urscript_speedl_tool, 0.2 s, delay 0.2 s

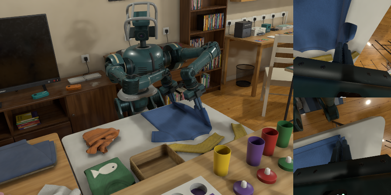R 132 694 1427, 28 95 16, 83 -32 46, 5. L 255 631 1193, 32 95 0, 84 -29 45, 3. Base. Camera 1496, -2 42 91, 100 6 0

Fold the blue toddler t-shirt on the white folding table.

speedl(in_tool([-0.001, -0.035, -0.001, -0.29, -0.02, -0.01]), a=5) # right
rq_move(240) # right
speedl(in_tool([0.000, -0.120, 0.000, -0.27, -0.15, 0.04]), a=5) # left
rq_move(253) # left
set_base([0.000, 0.000, 0.00])
